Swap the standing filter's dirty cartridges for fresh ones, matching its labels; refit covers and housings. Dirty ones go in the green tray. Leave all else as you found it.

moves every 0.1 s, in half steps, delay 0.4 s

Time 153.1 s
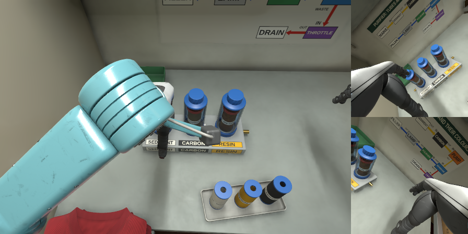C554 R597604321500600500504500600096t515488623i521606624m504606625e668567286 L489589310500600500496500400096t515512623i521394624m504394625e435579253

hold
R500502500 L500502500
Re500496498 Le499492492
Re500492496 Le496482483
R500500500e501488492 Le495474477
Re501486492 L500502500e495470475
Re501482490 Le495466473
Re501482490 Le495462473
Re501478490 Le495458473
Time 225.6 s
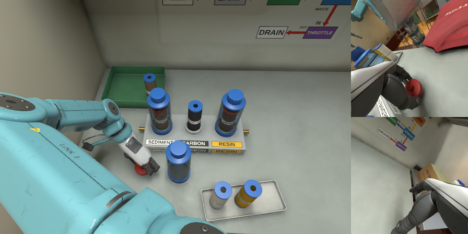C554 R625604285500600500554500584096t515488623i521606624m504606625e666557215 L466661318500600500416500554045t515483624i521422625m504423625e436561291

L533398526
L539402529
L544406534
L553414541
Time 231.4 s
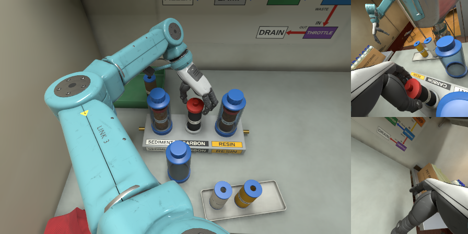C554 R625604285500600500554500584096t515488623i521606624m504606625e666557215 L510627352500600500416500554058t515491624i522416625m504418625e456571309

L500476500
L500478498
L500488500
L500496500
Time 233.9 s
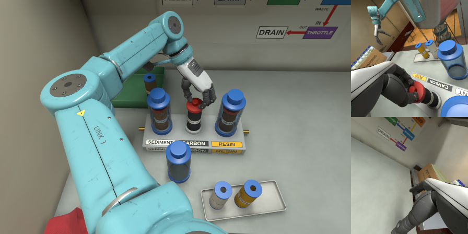C554 R625604285500600500554500584096t515488623i521606624m504606625e666557215 L510623352500600501416500554022t516471623i521434625m504434625e455570309

Lt499507502m500498501
L496536501
Li500495502
Lt498508501m499498501
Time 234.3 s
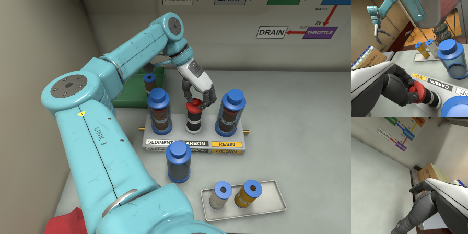C554 R625604285500600500554500584096t515488623i521606624m504606625e666557215 L510623352501600501416500554022t516471624i521435625m504433625e455570309

hold
Lt498509501i500494501
Li500493501
L496534501t498511501i500490501m500495500
L496524501t498514501i500487501m500493500
L496508501t498515501i500487501m500492500
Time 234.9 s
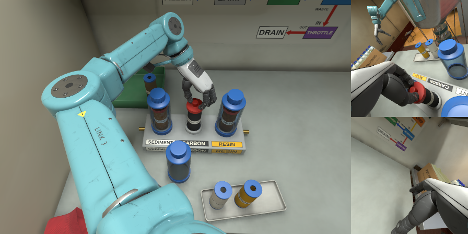C554 R625604285500600500554500584096t515488623i521606624m504606625e666557215 L510623352501600501416500554023t516472624i521436625m504433625e456570309

L496478500t498513501i500496500m500496500e494484499
L497446496i500504500m501501500
L491430477t501496500m501503500
L484440454t501498499i500497499m500496500
L472464430t501504499i500490499m500489500
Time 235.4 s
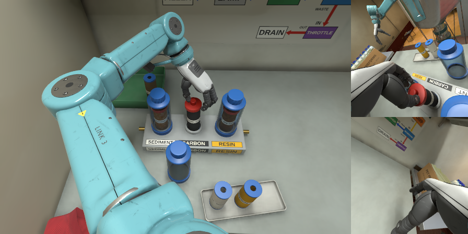C554 R625605285500600500554500584096t515488623i521606624m504606625e666557215 L510623352499600501416499554041t514481624i521424626m504427625e456570309

L465486411t501508500i500488500m500488500
L462504401t501506500
L464514401
L467522411
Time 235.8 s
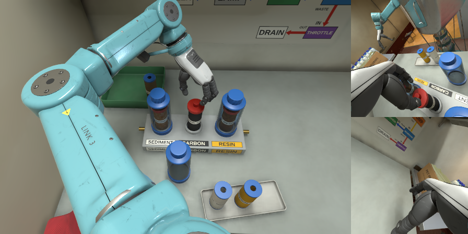C554 R625604285500600500554500584096t515488623i521606624m504606625e666557215 L508611347500600501416500554042t514484625i521426626m504427625e450565306

L471524424
L480522447
L490518468
L496512487
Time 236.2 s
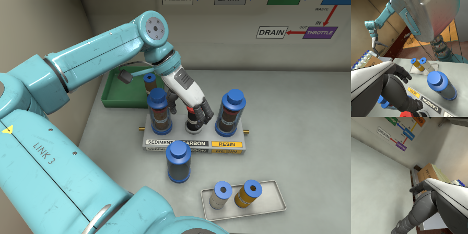C554 R625604285500600500554500584096t515488623i521606624m504606625e666557215 L500611327500600501416499554061t515491624i521415626m504415625e436556291

hold
hold
L500500500
hold
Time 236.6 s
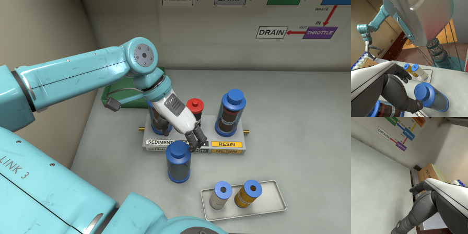C554 R625604285500600500554500584096t515488623i521606624m504606625e666557215 L496615315500600500416500554061t515491624i521415626m504415625e431549282

hold
L500508500
L498520500t500496500i500502500m500503500
L498534502t500495500i500504500m500505500
L500540502i500504500
L500536500t500499500i500500499m499500500
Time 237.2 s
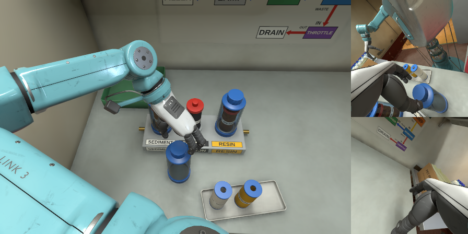C554 R625604285500600500554500584096t515488623i521606624m504606625e666557215 L496616315500600500416500554061t515491624i521415626m504415625e431549282

L500526498t500493500i500504500m500502500
L500514500t500499500i500502500
L500506500t500494500i500508500m500508500
Lt500491500i500512500m500512500
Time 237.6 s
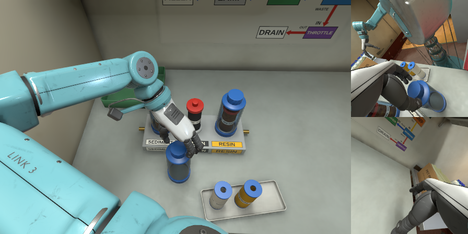C554 R625604285500600500554500584096t515488623i521606624m504606625e666557215 L496623315500600500416500554053t515487624i521418626m504419625e431550284

Lt500496500i500503500m500501500
Lt501484497i500509498m500503499
Lt502472491i499516495m500507497
Lt503468489i499521494m500510496
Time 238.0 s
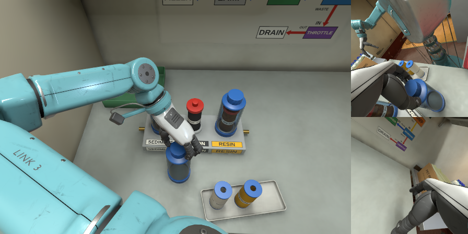C554 R625604285500600500554500584096t515488623i521606624m504606625e666557215 L496626315500600500416500554044t515483624i521424625m504424625e432551285

L500490500t503468490i499523494m501512497
L500476500500498500500t503469490m501512497
L502454502500490500500
L501434504500482500500t503468489e487484472
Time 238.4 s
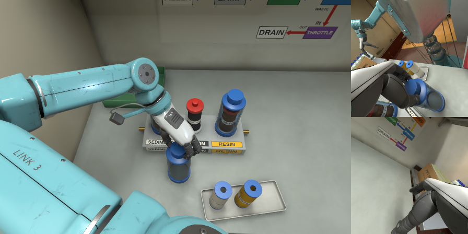C554 R625604285500600500554500584096t515488623i521606624m504606625e666557215 L496626315500600500416500554036t515477624i521426625m504426625e432551285

L503416508500474500500e486486468
L506404515500470500500
L509402523500468500500
L512406532500470500500
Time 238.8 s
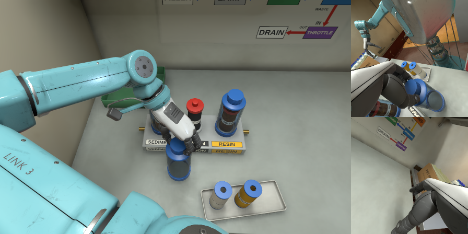C554 R625604285500600500554500584096t515488623i521606624m504606625e666557215 L496619315500600500413500550035t515477624i522427625m504427625e431549283

L515410542498470498500
L518414549498468498500
L523422557500468500500
L526432568500468500500
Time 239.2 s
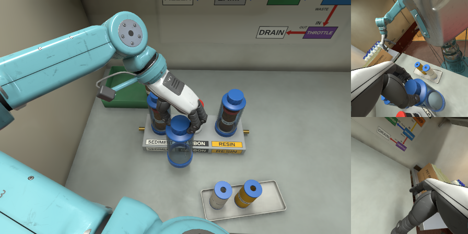C554 R625604285500600500554500584096t515488623i521606624m504606625e666557215 L497599319500600501405499530035t515477624i522427625m504427625e429546277

L529446578500468500500
L532462585500468500500
L531486578502472500500
L526504568502476500500
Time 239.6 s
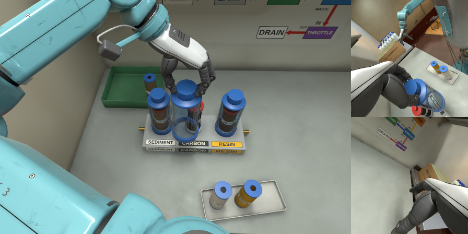C554 R625604285500600500554500584096t515488623i521606624m504606625e666557215 L501583328500600500401500510035t515477624i522427625m504427625e431548283

L518512547502484500500
L511514526502490500500
L503510510
L500504502
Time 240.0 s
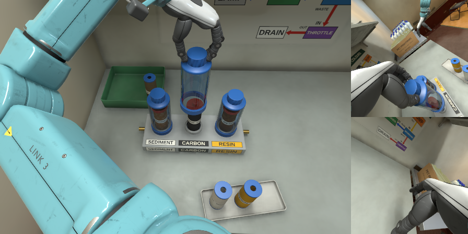C554 R625604285500600500554500584096t515488623i521606624m504606625e666557215 L507575345500600499401500488035t515477624i522427625m504427625e440556297

hold
hold
hold
L500506498
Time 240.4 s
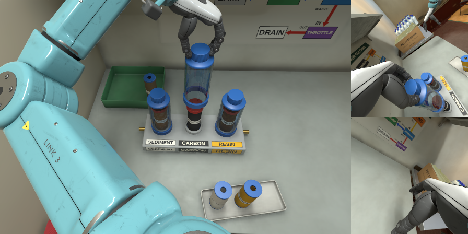C554 R625604285500600500554500584096t515488623i521606624m504606625e666557215 L509577352500600500402500479035t515477624i522427625m504427625e444559301

L500516496
L500530498
L500544500
L500562500
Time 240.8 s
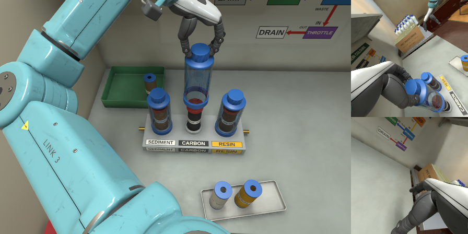C554 R625604285500600500554500584096t515488623i521606624m504606625e666557215 L509578352500600500402500479035t515477624i522427625m504427625e444559301

L500572500
L500578500
L500578500
L500574498t504468489
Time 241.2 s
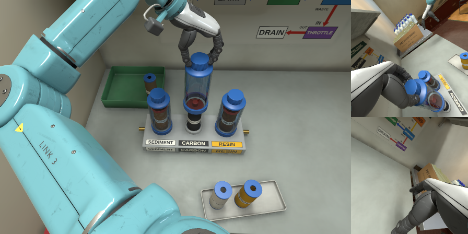C554 R625604285500600500554500584096t515488623i521606624m504606625e666557215 L509586352500600500402500479035t515477624i522427625m504427625e442559299

L500566498
L500548500
L500532500
L500522502
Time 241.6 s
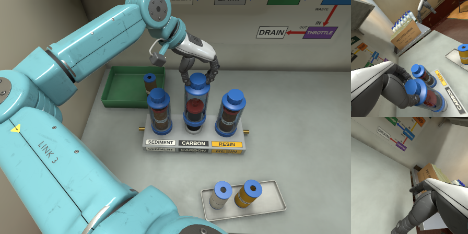C554 R625604285500600500554500584096t515488623i521606624m504606625e666557215 L510602352500600500402500479035t515477624i522427625m504427625e439559296

L500516502
L500508500
hold
hold
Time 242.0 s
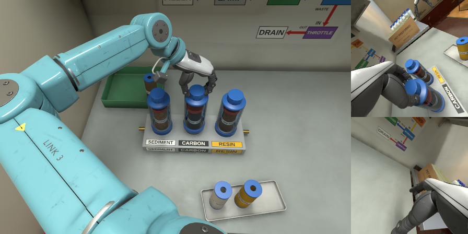C554 R625604285500600500554500584096t515488623i521606624m504606625e666557215 L510612352500600500402500479035t516478624i522427625m504427625e439560296

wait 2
L502502500500524500500t505464486i498524492m501512496
L502500500500552500500t505463486i498525492
L502500500500576500500e547538544
L502502500500594500500t503462485i500526492
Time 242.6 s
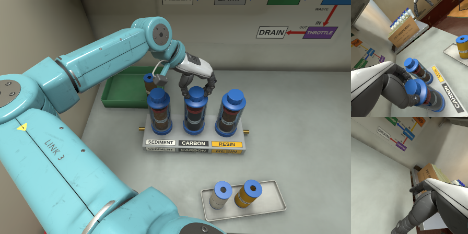C554 R625604285500600500554500584096t515488623i521606624m504606625e666557215 L509613352500600500402500479035t516478624i522427625m504427625e439560296

L502502498500602500500t503463485
L502502498500602502500t502463486i499525492
L502502498500602502500t502464486
L502502496500600502500t501472491i499519495m500509497e583494545
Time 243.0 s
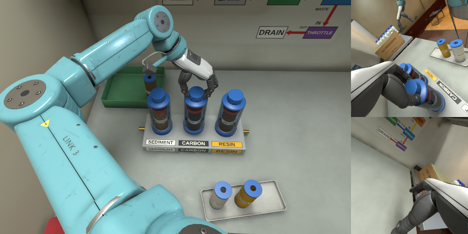C554 R625604285500600500554500584096t515488623i521606624m504606625e666557215 L509613352500600501402500520035t518478624i520427625m504428625e445565301

L502502498500588502500t500490498i501507499m500503499e565476532
L500502498500568502500t500499500i501499500m500499500e545464526
L500500498500540502500t500501500i501498500m500498500
L500500500500512500500i500498500m500497500e505482505
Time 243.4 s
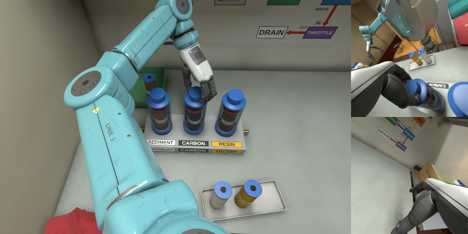C554 R625604285500600500554500584096t515488623i521606624m504606625e666557215 L509613352501600501435500576035t517478624i520427625m504428625e462572313

L500502500500478500500t499500499i500497500m500497500
L498500500500448500500t499505499i500494500m500494500
L498500498500422500500t498507500i500494500m500494500
L498500500500406500500i500497500m500497500
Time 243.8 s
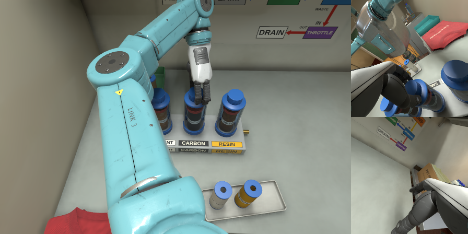C554 R625605285500600500554500584096t515488623i521606624m504606625e666557215 L510614352500600500479500598040t518481625i522426625m504427625e472567318

L500500500500398498500t499502500
L500500500500396498500t499499500
L500498500500396498500
L500498500500398498500
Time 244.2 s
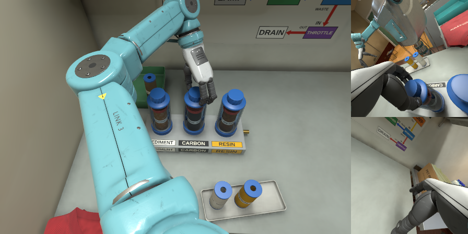C554 R625604285500600500554500584096t515488623i521606624m504606625e666557215 L510614352500600501448499585049t517485624i522421625m504421625e465566315

L500498500500400498500
L498500500500402498500
L500500500500408498500
L500500500500414498500
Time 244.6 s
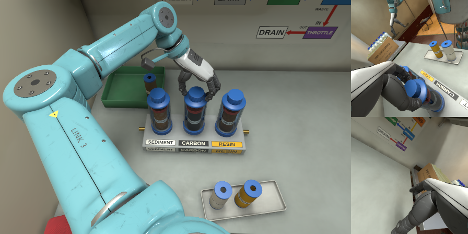C554 R625604285500600500554500584096t515488623i521606624m504606625e666557215 L510614352499600500401499517051t515487624i522420625m504421625e448563304

L502500498500418498500
L502500498500418500500
L500498500500416500500
L500498504500410498500
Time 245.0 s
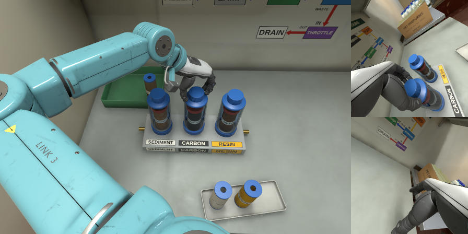C554 R625604285500600500554500584096t515488623i521606624m504606625e666557215 L509614352499600500410499457051t515486624i522420625m504421625e437557293

L501500504500402498500
L502500502500396500500e549528557
L500500502502396502500
L500498502502396502500
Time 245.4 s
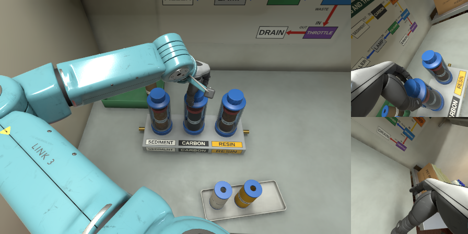C554 R625604285500600500554500584096t515488623i521606624m504606625e666557215 L509614351499600499458499409051t515486624i522420625m504421625e436557292

L500500500500398500500t500498500i500502500m500501500
L500500500498412500500t500495500i500505500m500504500
L500502500498430502500e558506535
L500502500500458502500t500495500i500505500m500504500
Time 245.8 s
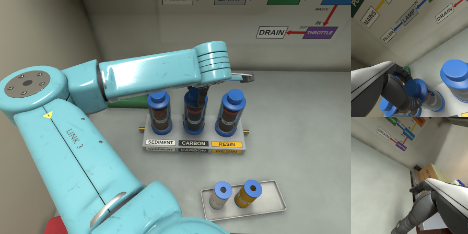C554 R625604285500600500554500584096t515488623i521606624m504606625e666557215 L509614352500600500530500405051t515486624i522420625m504421625e446562302

Lt500496500i500504500m500504500
L500500498498520502500t500499500i499501500m500500501e487490494
L500500498498550500500t501485497i499510498m500503499
L500500498500576500500t502471492i499519495m500508498
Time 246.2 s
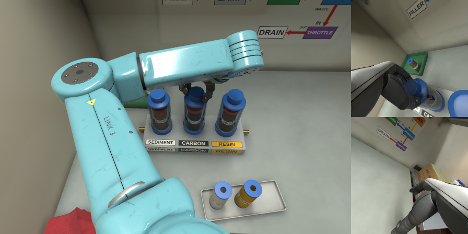C554 R625604285500600500554500584096t515488623i521606624m504606625e666557215 L509614352501600500576499435044t515483624i522424625m504424625e460567312

L498502500500592500500t502468490i499522494m500510497
L498500500500602500500t501471491m501511497
L498500500500604500500t500475493i500519496m501509498
L498500500500604500500t500479494i500516496m501507498
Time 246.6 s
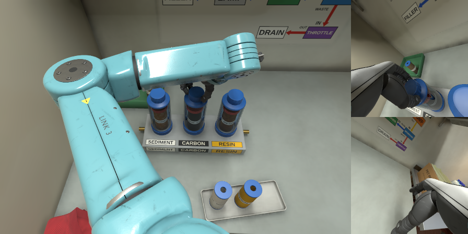C554 R625605285500600500554500584096t515488623i521606624m504606625e666557215 L510614352500600500564500423037t516479624i521426625m504426625e458565311

L500500500500602498500t499483496i500513498m500505499
L500502500500598498500t499487497i499510498m500504499
L498500500500590498500t499490498i500508498m500503499
L498500500500586500500t499492499i500507499
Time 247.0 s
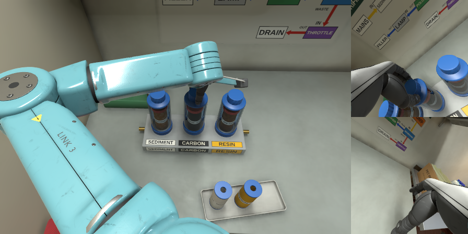C554 R625604285500600500554500584096t515488623i521606624m504606625e666557215 L510614352499600500495500400036t516478624i521427625m504427625e443560300

L500500500500584500500t500493499i500507499
L500500500500584500500t500490498i499509498
L500502500500588500500t500489498
L500502500500596500500t500488498
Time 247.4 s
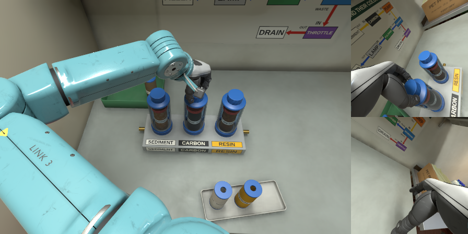C554 R625604285500600500554500584096t515488623i521606624m504606625e666557215 L509614352500600500433500426037t515478624i521426625m504426625e436557291

L500500500500600500500t500487497i500510498m500505499e552518555
L500500500500602500500t500486497i500511498
L502500500502604500500
L502500500502604500500
